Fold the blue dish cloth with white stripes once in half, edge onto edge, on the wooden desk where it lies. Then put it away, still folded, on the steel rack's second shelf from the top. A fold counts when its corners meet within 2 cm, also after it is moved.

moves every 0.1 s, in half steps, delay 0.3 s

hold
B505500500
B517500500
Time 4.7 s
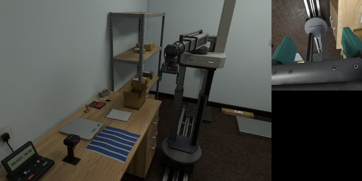C525 R549607514500600500406500535094e563558535

B527500500
B528500500
B517500500
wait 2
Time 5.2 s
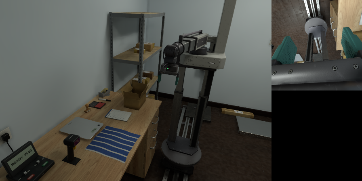C525 R546607504500600500406500535094e560558526

hold
hold
hold
hold
hold
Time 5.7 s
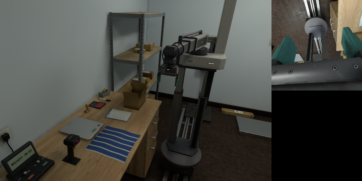C525 R546607504500600500406500535094e559558525

hold
hold
hold
R478500489500508500460
R454500475500516500460
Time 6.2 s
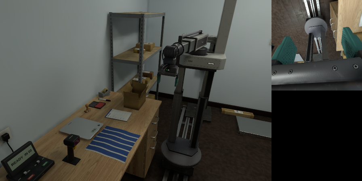C525 R546607504500600500406500535094e559558525

R426500459500524500460
R409500450500532500500
R400500444500536500460
R398500443500538500460
R400500444498536501460
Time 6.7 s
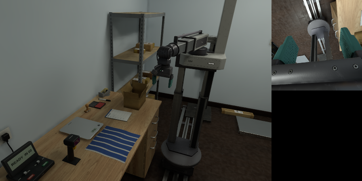C525 R534607498500600500412500548083e551558520

R398500443498536501468
R400500444501536502500
R398500443501536502500
R400500444498536501500
R405500448498534501500
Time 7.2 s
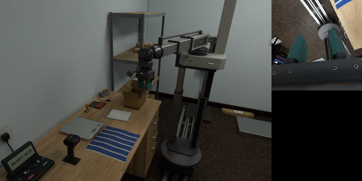C525 R505607481500600500436500576036e521558500

R421500458500528500500
R442500469500520500500
R471500482498510501500
R492500493498504501500
hold
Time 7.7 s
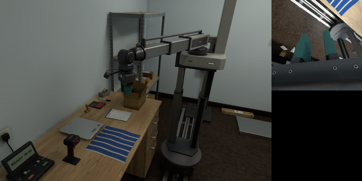C525 R482607469501600500459500591028e499558487

hold
hold
R500504500
R500510500
R500516500e500516500
R500522500e500522500
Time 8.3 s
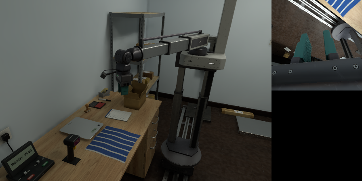C525 R481607468500600500461500592028e498558486

R500530500e500530500
R500536500e500536500
R500542500e500540500
R500548500e500544500
R500556500e500546500
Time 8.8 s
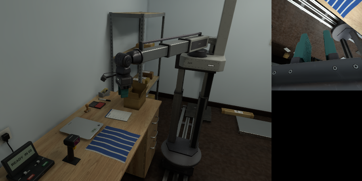C525 R481612468500600500461500592028e498563487

R500558500e500546500
R500558500e500544500
R500558500e500544500
R500558500e500544500
R500558500e500544500
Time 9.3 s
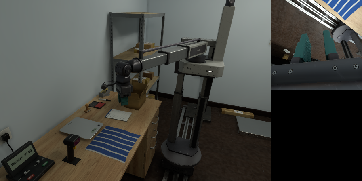C525 R481623468500600500461500592028e498575487

R500560500e500546500
R500558500e500544500
R500560500e500546500
R500560500e500546500
R500560500e500544500
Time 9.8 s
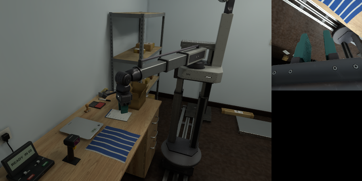C525 R481637468500600500461500592028e498590487

R500560500e500546500
R500558500e500544500
R500558500e500544500
R500558500e500544500
R500560500e500544500
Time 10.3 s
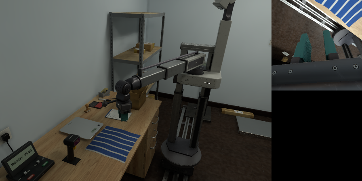C525 R481648468500600500461500592028e498600487

R500560500e500546500
R500556500e500544500
R500558500e500546500
R500558500e500544500
R500558500e500544500
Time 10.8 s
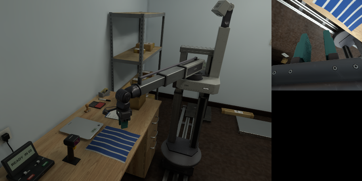C525 R481661468500600500461500592028e498612487

R500558500e500546500
R500560500e500546500
R500558500e500546500
R500558500e500546500
R500558500e500544500
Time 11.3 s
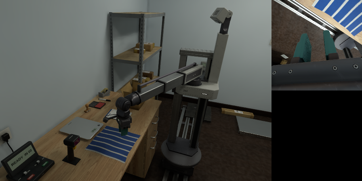C525 R481675468500600500461500592028e498627487

R500558500e500546500
R500560500e500546500
R500558500e500544500
R500560500e500546500
R500558500e499544498
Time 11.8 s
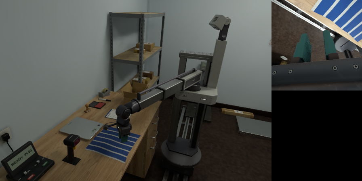C525 R481686468500600500461500592028e498637487

R500556500e502544499
R500550500e500544497
R500544500e499544498
R500534500e499534498
R500522500e499522498
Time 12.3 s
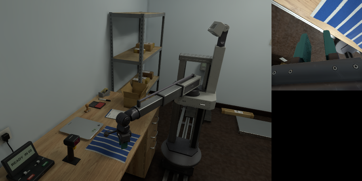C525 R481700468500600500461500592028e498652487

R500514500e499514498
hold
hold
hold
hold
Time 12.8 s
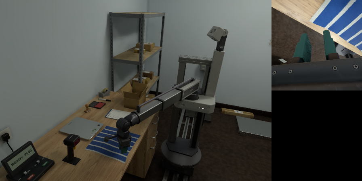C525 R481707468500600500461500592028e498658487

R500502500
R500512500e500512500
R500528500e500528500
R500544500e500540500
R500554500e499546498
R500560500e500546497
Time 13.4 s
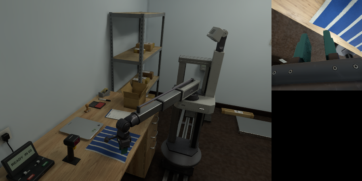C525 R481709468500600500461500592028e498661487

R500558500e500544497
R500556500e499544498
R500546500e499546498
R499528498e499528498
hold
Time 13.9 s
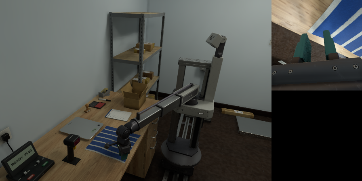C525 R481722468500600500461500592028e498673487

R500498500
hold
hold
hold
R500500497
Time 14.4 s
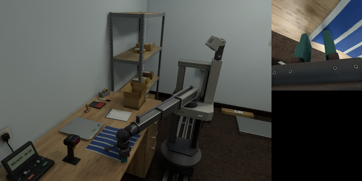C525 R481725468500600500461500592028e498677486

R501502494
hold
R500500497
hold
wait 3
R500502500
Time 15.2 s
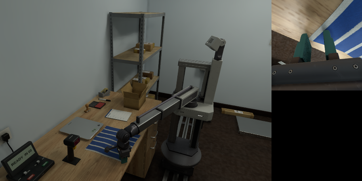C525 R481725467500600500461500592028e498677486

R500504500
R500506500
R500508500
R500508500
R500508500
R500508500
R500500500
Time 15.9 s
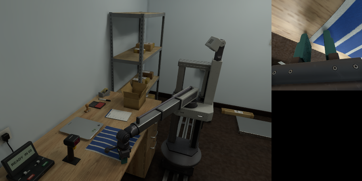C525 R481727467500600500461500592028e498678486

hold
hold
hold
hold
R500500500500500500490
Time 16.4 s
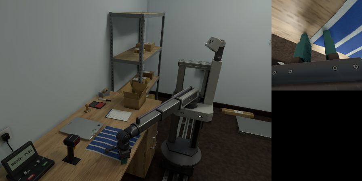C525 R481727467500600500461500592028e498679486

R500500500500500500490
R500500500500500500490
hold
R500500500500500500490
R500500500500500500491
R500500500500500500495
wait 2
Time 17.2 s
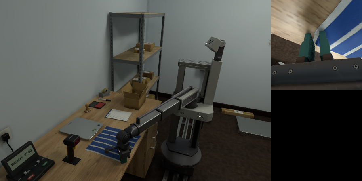C525 R481727467500600500461500592010e498679486

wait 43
R499498498
R499490498e500490500
R500482500e500480500
R502480499e501480502
R500488500e500488500
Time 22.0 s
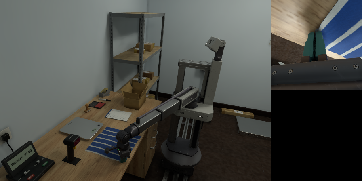C525 R481727467500600500461500592002e498678486

R500496500
hold
hold
hold
hold
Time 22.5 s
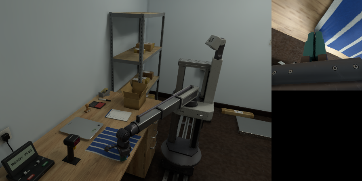C525 R481724467500600500461500592002e498675486

R484494525487524538500
R467478565470552572500
R464462654460576568500
R474458730449586551500
R536438760440576556500
R609422740440562563500
R649474649456558512500
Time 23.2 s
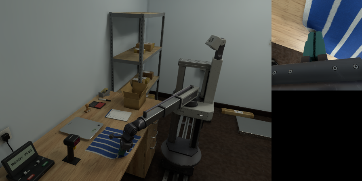C525 R475719489459590489499512599002e515675519

R645546561469558448500
R593574498481558418500
R548562480491558415500
R518544483500560416500
R504524492506556424500
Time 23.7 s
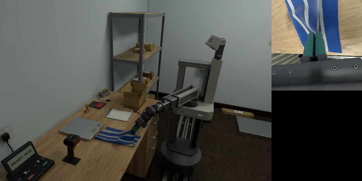C525 R503716529447584487553545572002e546675551

R500508497507536451500
hold
R501500502501502494500
hold
hold
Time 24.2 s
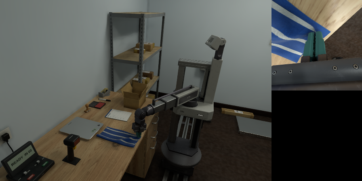C525 R507724526499600500592501540002e526675542

hold
hold
R500506500e502506499
R500514500e502514499
R500516500e502516499
hold
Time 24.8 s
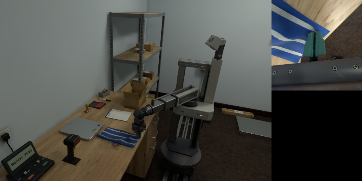C525 R507724526501600500592500539002e526675542

hold
hold
R500500500500500500514
hold
hold
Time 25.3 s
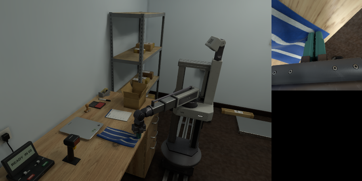C525 R507726526500600500592500539002e526678542

hold
hold
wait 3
R507500502
R515500506
R526500510
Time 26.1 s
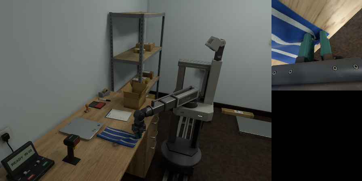C525 R507726526500600500592500539016e526678542

R531500514
R528500513
R520500509
R511500504
hold
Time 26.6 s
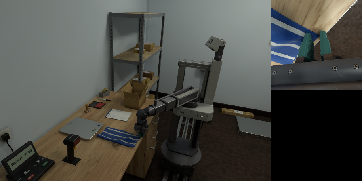C525 R513726529500600500592500539016e532678545

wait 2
R500490500e502490499
R500476500e502476499
R500468500e502468499
R500472500e500472500
R500484500e500484500
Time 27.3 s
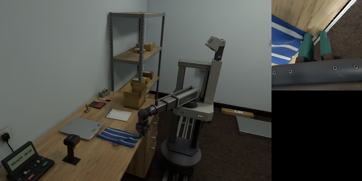C525 R514725530500600500592500539016e533675546

hold
hold
hold
hold
R481500502500482500540
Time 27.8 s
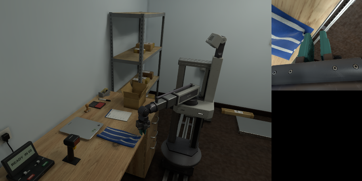C525 R514720530500600500592500539016e533671546

R460500504500460500540
R434500507500436500540
R417500508500418500540
R409500508498410501538
R408500509500408503500
R406500511501408502500
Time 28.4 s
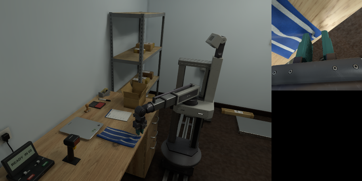C525 R504720531501600500573500568031e521672546

R408500509501408502500
R408500509500410500500
R408500509500410500500
R406500511500408500500
R408500509501408502500
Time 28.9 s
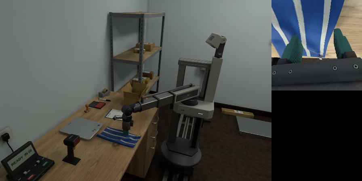C525 R482720533500600500506500600064e503672546

R408500509500408503500
R412500508498412501500
R428500509500428500500
R448500505501448502500
R473500504501472502500
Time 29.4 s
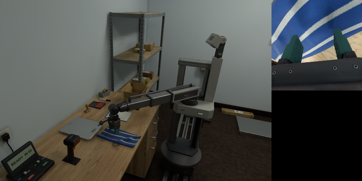C525 R455720535500600500424500565064e475672547

R491500502500490500500
hold
R502500499
hold
hold
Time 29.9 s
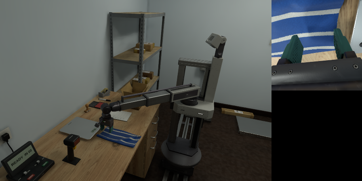C525 R445720537500600500407500537064e468672548

R522500495501492502460
R548500490501480502460
R577500485500470500460
R595500481500462500500
R603500479500458500500
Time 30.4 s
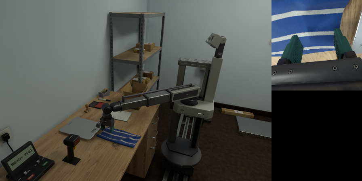C525 R450720535499600500405499531064e473672546

R606500479500458500500
R608500478499458498460
R606500479500458497460
R606500479502458499466
R601500479500458500500
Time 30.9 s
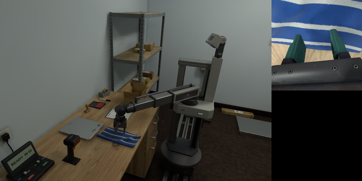C525 R477720530499600500400499494043e499672544

R583500482500466500500
R560500488499476498500
R533500494499488498500
R510500497500496500500
hold
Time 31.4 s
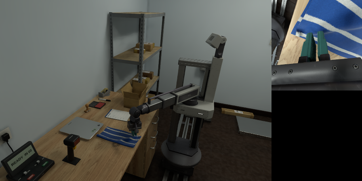C525 R500720526499600500407499464008e518672541

hold
R500502500
R500510500e498510501
R500524500e498524501
R500534500e498534501
R500530500e498530501
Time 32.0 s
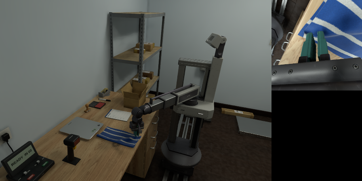C525 R502720525499600500408499461008e522672541

R500516500e498516501
hold
hold
R505498503
R512500506502500499500
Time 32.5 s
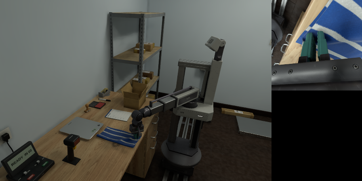C525 R502727525499600500408499461008e522678541

R520500509
R523500513
R522500511499500498500
R516500508
R508500504
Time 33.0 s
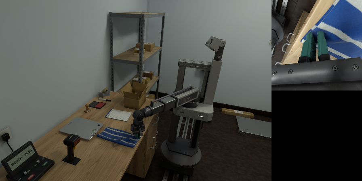C525 R506727527500600501408500461008e525678543

hold
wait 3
R500504500
R500506500
R500506500
R500500500
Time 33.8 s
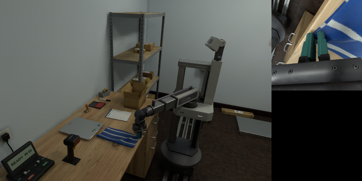C525 R508727528500600500408500461008e527678544

hold
hold
hold
hold
R501500502500500500509
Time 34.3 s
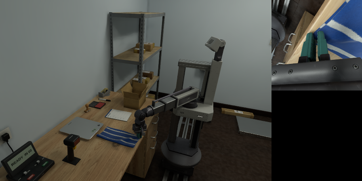C525 R508727528500600500408500461008e527678544

R504500502
hold
R504500502
hold
hold
hold
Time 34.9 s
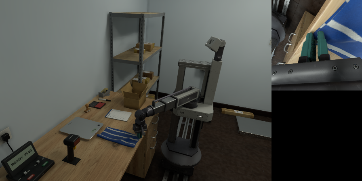C525 R508727528500600500408500461009e528678544

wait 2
R500496500
R500482500e502482499
R500468500e502468499
R500464500e502464499
R500474500e502474499
hold
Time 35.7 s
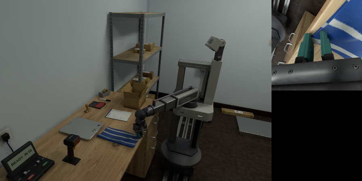C525 R509725529500600500408500461017e528675544

hold
hold
hold
R478500502500506500540
R455500505500516500540
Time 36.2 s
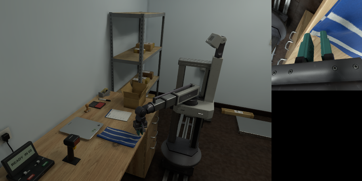C525 R509720529500600500408500461017e528672544

R429500508500526500540
R412500511500532500540
R400500513500534500535
R400500513501534502500
R402500512501536502500
